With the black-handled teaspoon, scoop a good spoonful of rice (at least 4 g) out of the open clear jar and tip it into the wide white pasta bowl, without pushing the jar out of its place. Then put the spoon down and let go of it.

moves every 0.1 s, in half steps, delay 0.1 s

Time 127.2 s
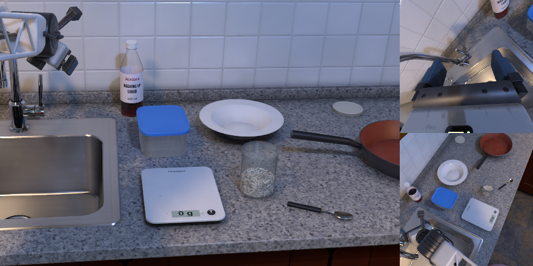C528 R420638605503556583587540470094e413574412

hold
R508502494
R521504484499504498500
R541506468498508497500
R563508451498512497500
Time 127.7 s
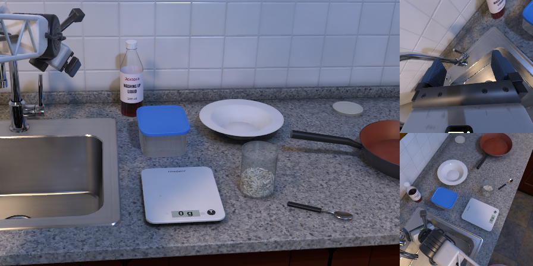C528 R423639603505557582586539468094e413574410

R581512438497514495500
R588512434496516493500e491512446
R591514432496516493500e488514450
R591514432494516494500e486512454
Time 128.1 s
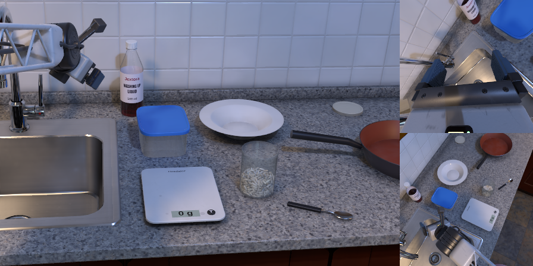C528 R442642588517558580584535457094e411575398

R593514433494516494500e484510458
R593516433496518493500
R595518434496518493500
R595518437496518493500
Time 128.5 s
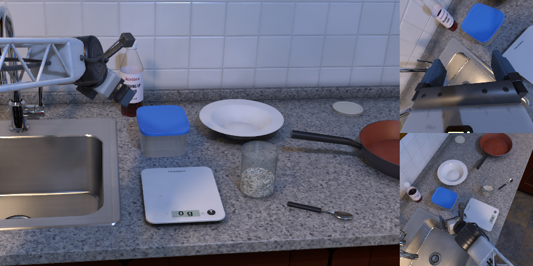C528 R462645574528560575579530446094e408577390

R595518437496518493500e479516480
R596518438496518493500e480520484
R596520438496520493500e482498495
R595522441493520493500e486486504
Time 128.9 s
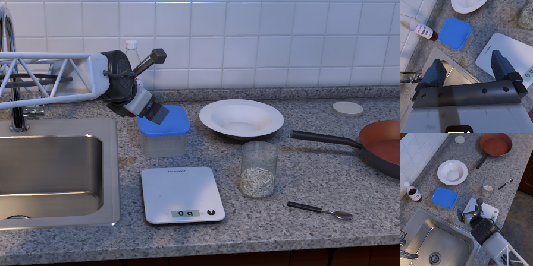C528 R482649561540560569573525436094e403578387

R595524444493518493500e487500509
R596524446496520493500
R597524447496520493500e492506517
R598528449494520492500e499500524
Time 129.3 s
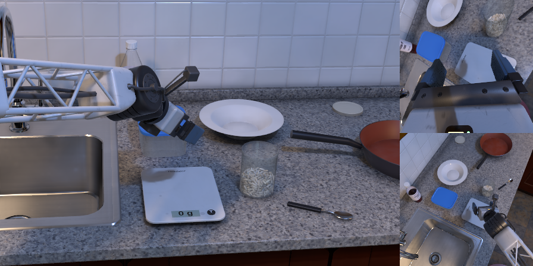C528 R502655549552561560564519426094e401578389

R598530452494520492500e506498530
R595530456494522492500e511502534
R596532460494522492500e518500541
R596536464494522492500e526502545
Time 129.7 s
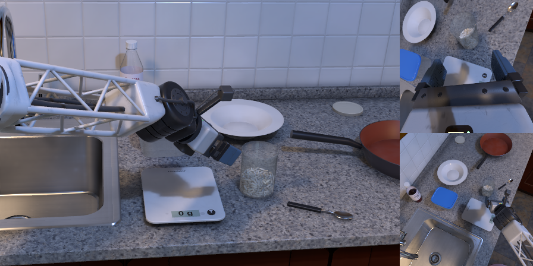C528 R523661539563560549553512416094e403577397

R595540470494522492500e532508548
R594540475494522492500e540510553
R593542481494522492500e548506557
R590548488494522492500e557502563
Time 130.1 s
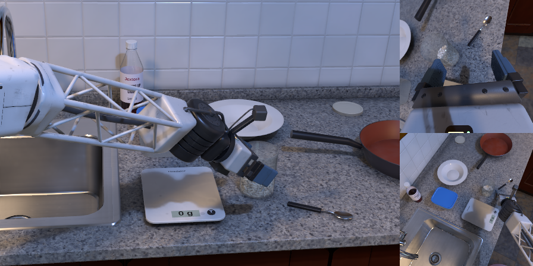C528 R543670534573558536540506409094e411578408

R582548496494522492500e561502565
R569544502494520492500e558500562
R550534507496514493500e549498552
R533522507498510497500e533498535
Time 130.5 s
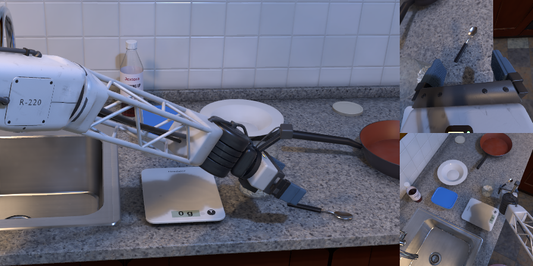C528 R557679533580555523528501404094e423578421

R518512505e518500519
R507506503499502498500e507502507
hold
hold
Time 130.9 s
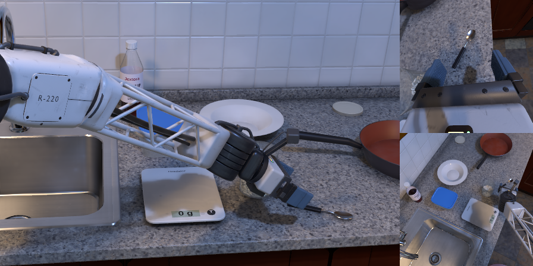C528 R560680534581555521525500403094e425578423

R501500502
R509508503
R519518507
R529532512
R533542514e539508537
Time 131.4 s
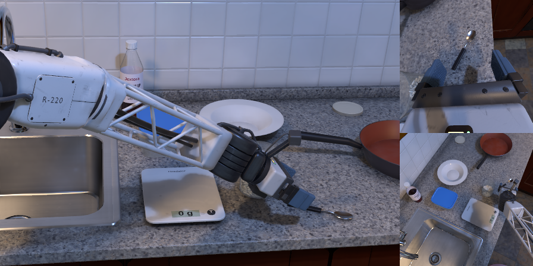C528 R562683535581554521525500403094e429580426

R531546513e539506537
R524544511e533508531
R514536507e524508522
R508528504e516504516
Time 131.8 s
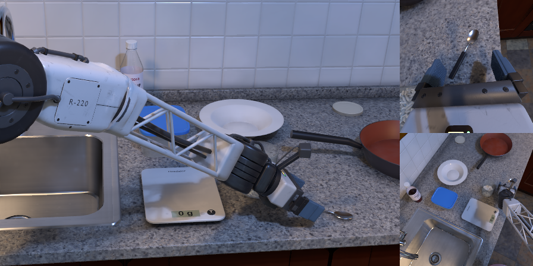C528 R568692538581555521525500403094e436581433

R502518503e508504509
R501512502e505504504
hold
hold
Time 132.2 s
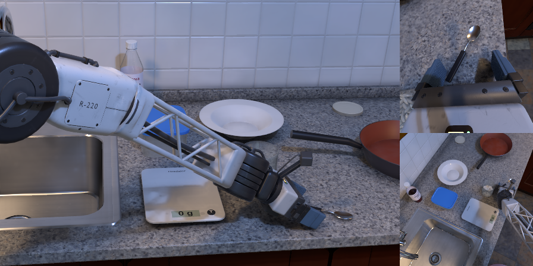C528 R569696538581554521525500403094e437582435

hold
R497498499500500500460
R496496498500504500460
R494498494500506500460
R491500489500508500460
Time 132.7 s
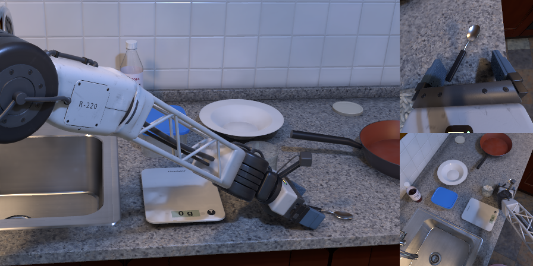C528 R568695538582554520524500403080e437581435

R489500488500512500460
R489500488500512500462
R491502489500512500500
R491500489500510500500
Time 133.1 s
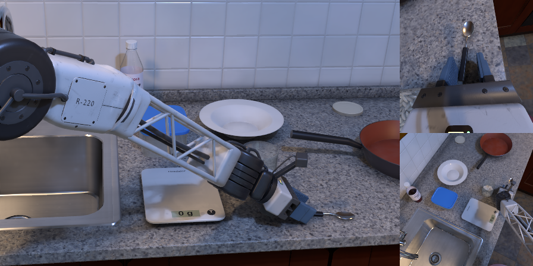C528 R566695536583554514517500401033e436580434

R492500491500508500500
R494500494500506500500
R493502500
R491500504
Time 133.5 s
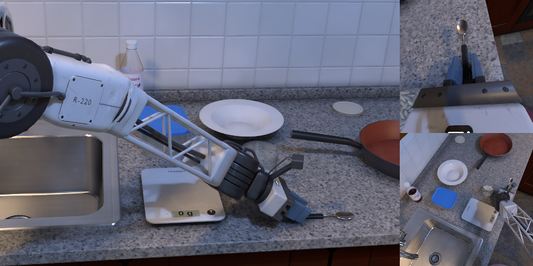C528 R565695534583554509511500401021e435580434

R489500505
R489500502
hold
R497500499
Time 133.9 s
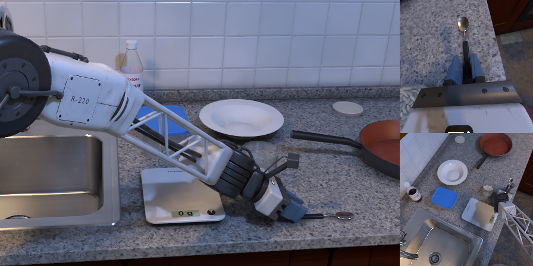C528 R562696534583554509511500401021e435580434

hold
hold
R503500501
R506500501500500500479
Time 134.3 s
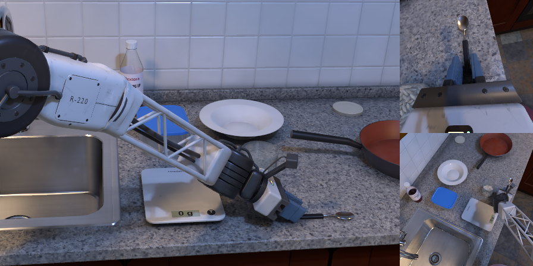C528 R562696534583554509511500401021e435580434

hold
R503500501
hold
hold
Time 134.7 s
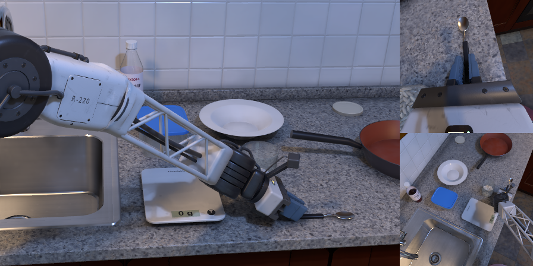C528 R563696535583554509511500401012e435580434

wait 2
R497490499
R494474499
R486448500
R477428501
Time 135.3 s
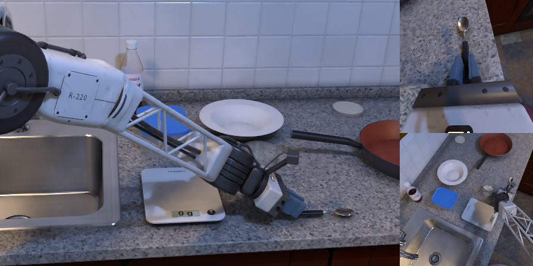C528 R562692534583554509511500401012e434578434

R462420501
R449422503500498500500
R436430502e453470455
R426438501e452476450
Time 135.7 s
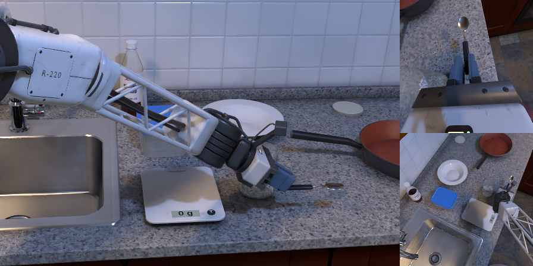C528 R551674535583554510511500401012e424569424

R418446504500498500500e455478451
R414456505e458480451
R411466504e463486452
R416474503498498501500
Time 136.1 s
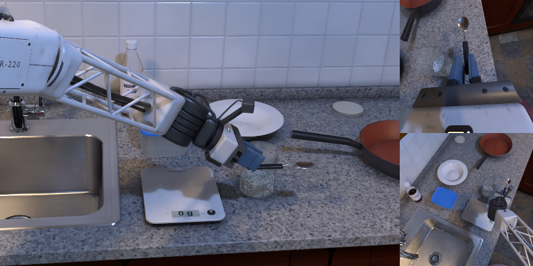C528 R533664535584554511512500401012e415565413

R435484503
R458492502
R479498502
hold
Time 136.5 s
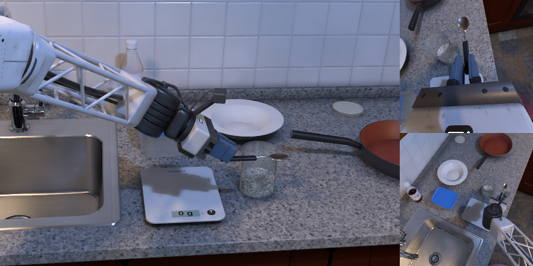C528 R523661536583554511513500401012e412563409

hold
hold
hold
R497494507501500504500
R494488513501498512500
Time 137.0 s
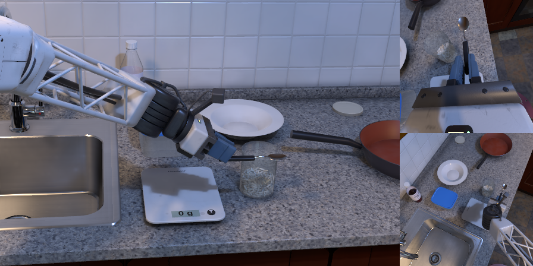C528 R523661536583555511513500401012e412563409

R492478524497498521500
R489468534494500531500
R486464541494500538500
R488464544495498539500
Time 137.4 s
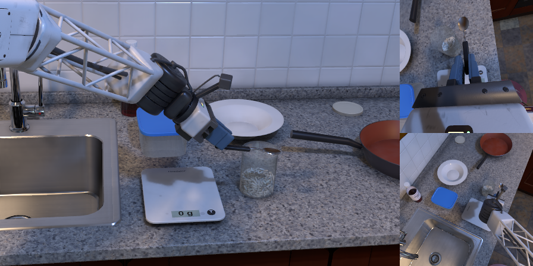C528 R520655543569571510514500401012e415554414

R494466542494498538500
R498468540494498538500
R499472539495500539500e528484542
R501476538495500539500
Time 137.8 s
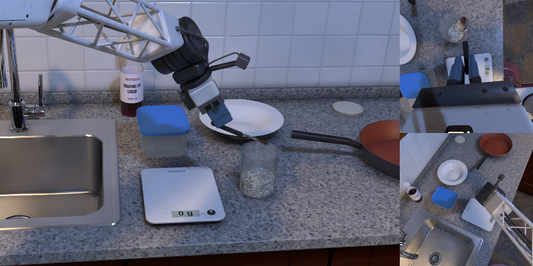C528 R519649550550586507515500401012e419548421

R506482534494498538500
R511488531494498538500
R517496525496498537500
R524508518496500537500
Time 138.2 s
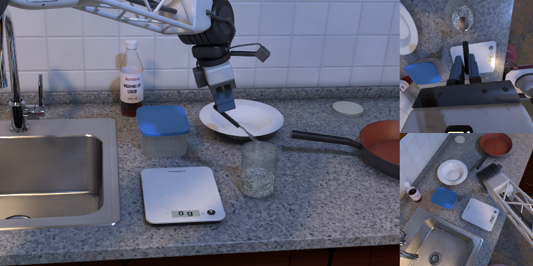C528 R521646558520598503517500401012e429546433

R531522511494500538500
R536536507494498538500
R532546505496498527500
R529552504498500516500
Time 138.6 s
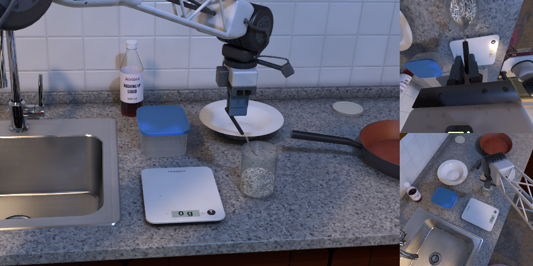C528 R528652560495600500517500402012e440549444

R524548503498500508500
R521544503
R517532503
R514528503
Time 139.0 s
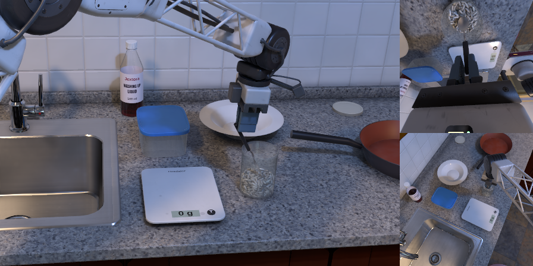C528 R533662561491600499517500402012e446552450

R511522502
R509520503
R509518503
R510518501
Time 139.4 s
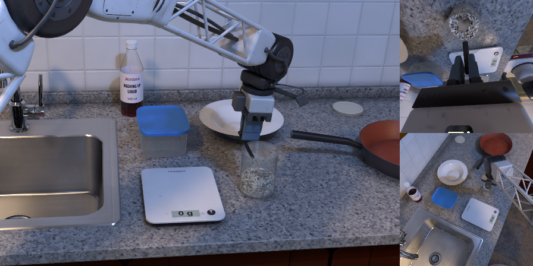C528 R535666561492600499517500402012e448553452

R510518501
R508518502
R508518502
R506514501
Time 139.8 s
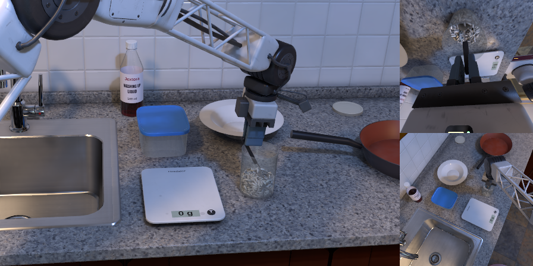C528 R537669562492600499517500402012e450554453

R502506499501500497500
R496500498501500494500
R492494498502500492500
R492492498503500491500
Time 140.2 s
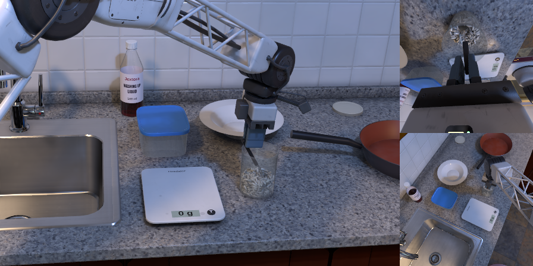C528 R536669562495600500517500402012e448554452

R492490498502500489500
R490490499502500489500
R490488499501500487500
R492490498501500487500
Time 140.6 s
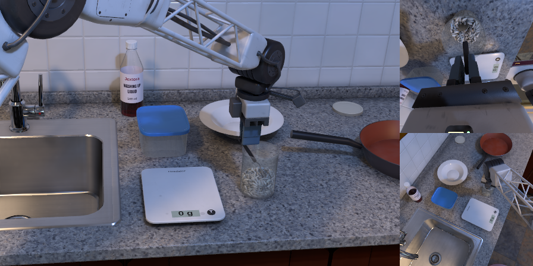C528 R534667561503600501517501402012e444553449

R492490498501500487500
R492490498503502486500
R489490498503500486500
R489492498503500483500
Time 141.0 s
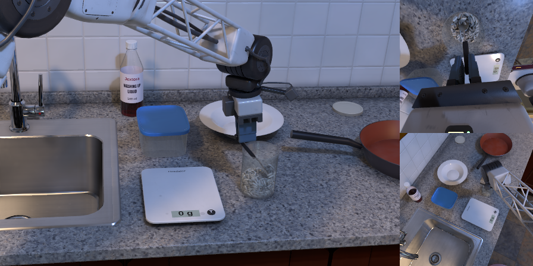C528 R532665561512599503517500401012e440551446

R489492498503500483500
R489492498503500483500
R487494499504500481500
R487496499503500479500
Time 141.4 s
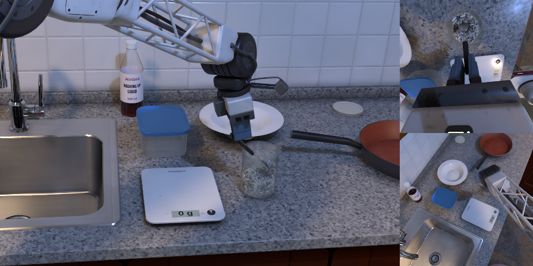C528 R530664561525597505517501401012e435550442

R488498496504500481500e477508480
R489496498504500481500
R487500499504500481500
R487500499504500481500
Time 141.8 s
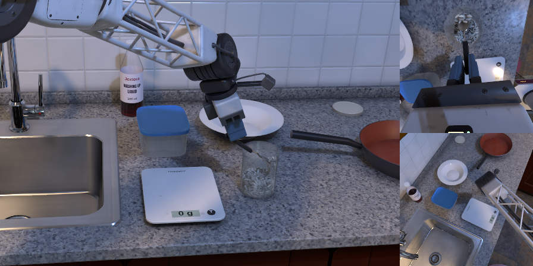C528 R527664560539592508517501401012e431552437

R488500496502500482500
R489500498502500482500
R489502498502500482500
R490502499503500483500
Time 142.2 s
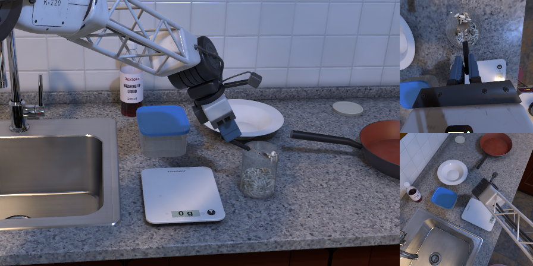C528 R525664560551586509517500401012e427553434

R492502498503500486500
R492502498503500486500
R492502498503500486500
R492502498501500487500
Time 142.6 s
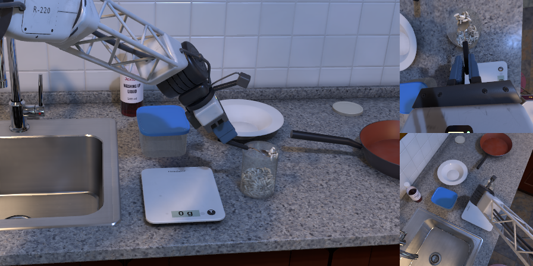C528 R523664559560580511517501402012e425555431

R492502498502500489500
R490504499504500488500
R490504499503500486500
R492504498502500484500
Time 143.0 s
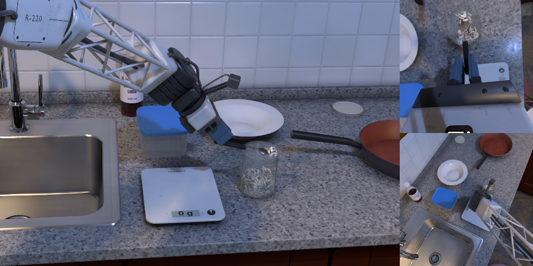C528 R521665559567573512517501402012e423557429

R493506497502500484500
R492506498503500483500
R490508499502500482500
R492508498504500481500
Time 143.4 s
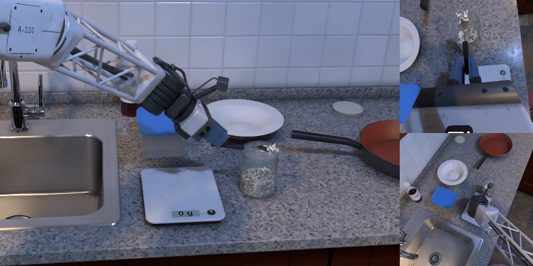C528 R520666559574566513517501402012e422559428

R492508498504500481500
R492512498504500481500
R494508499503500483500
R497506499501500487500
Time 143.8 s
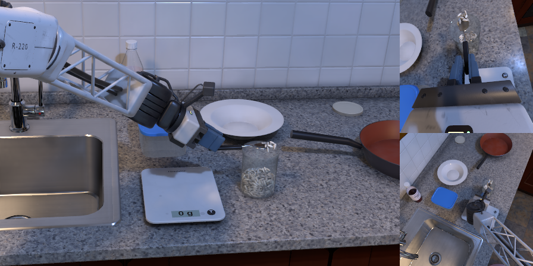C528 R518668558583553515517501402012e420565426

hold
hold
hold
hold
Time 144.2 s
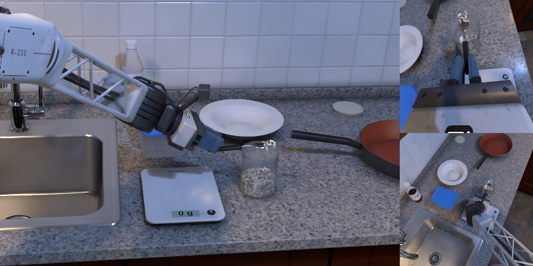C528 R518668558585551515517500402012e420566426

hold
R498494501501502504500
R497488502501502512500
R495476503499504520500
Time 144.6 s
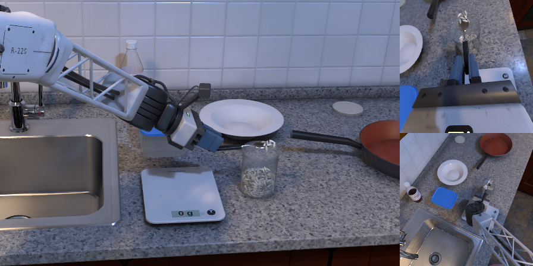C528 R517667559583554514516501401012e420565426

R495464503499506527500
R496460505498508533500e504464502
R497460507498508537500
R499460506498506537500
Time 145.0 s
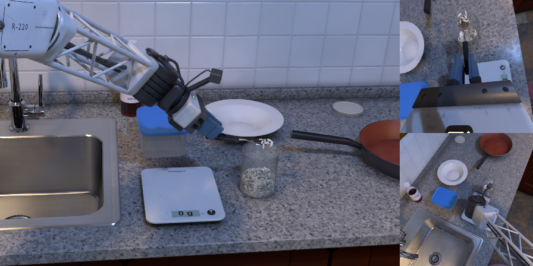C528 R516659560569572510511503401012e421557427

R502462506498506537500
R506464506498508537500
R509468506498508537500
R512470507497508536500
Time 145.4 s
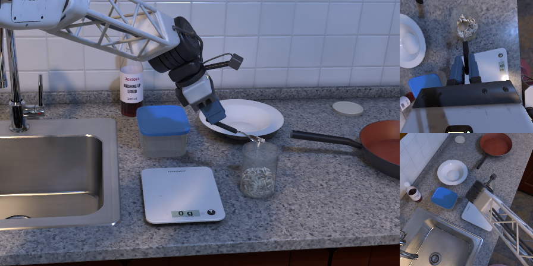C528 R517652561547588506505504400012e424550430

R513474506497506536500
R518480505498506537500
R519486507500508536500
R524498508500508536500
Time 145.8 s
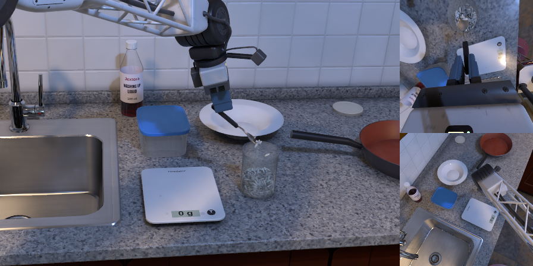C528 R521647562523597503499503400012e430548436

R528508506498506537500
R534524504497506536500
R537534504498506533500
R533546502498504523500
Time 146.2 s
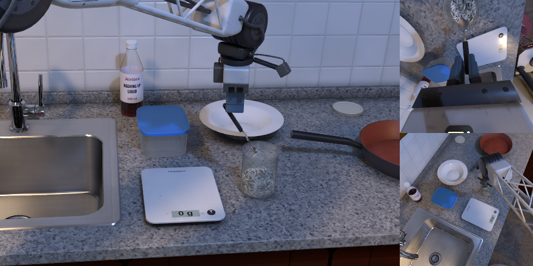C528 R528652563497600501493501400012e440550445

R529548500499502510500
R522544500499502503500
R518536498
R513530498
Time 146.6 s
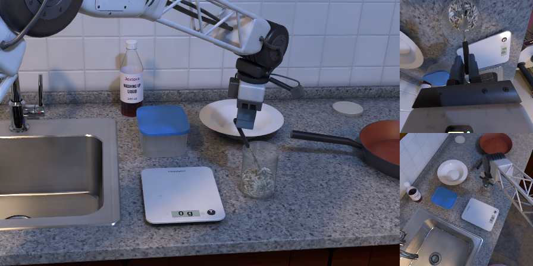C528 R533661563492600501492500400012e445553450

R512526499500500500500
R512520499
R512520499
R509518499
